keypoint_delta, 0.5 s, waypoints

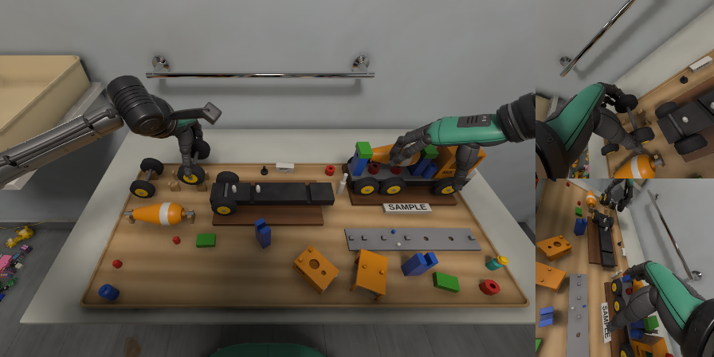R 306 350 309, 0 100 1, -83 -1 55, 96, tips 15 -12 123, 21 106 124, 4 106 125, -13 107 122, -28 104 102. L -175 392 404, 0 100 0, 0 0 -100, 96, tips 15 12 123, 21 -101 124, 4 -102 125, -13 -98 122, -28 -94 107. Base. Head 0 43. Camera 1291, 0 77 64, 100 0 0

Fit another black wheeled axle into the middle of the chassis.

R500500500 L637519461500500512502500486t501450502i499531502m500514500r500503500l500500500 B500500500 E500500
